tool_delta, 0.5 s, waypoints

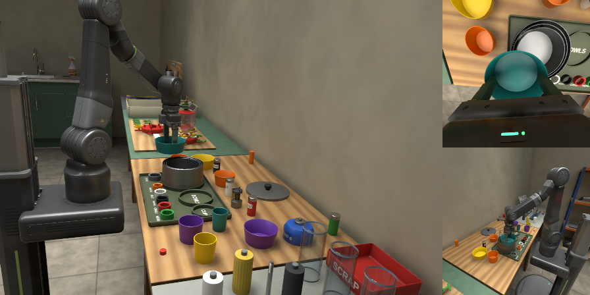R -185 369 1312, 0 100 0, 46 0 -89, 90. Base. Camera 533, 2 28 96, 100 -6 0

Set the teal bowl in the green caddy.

R512622503499500500502 B500500500
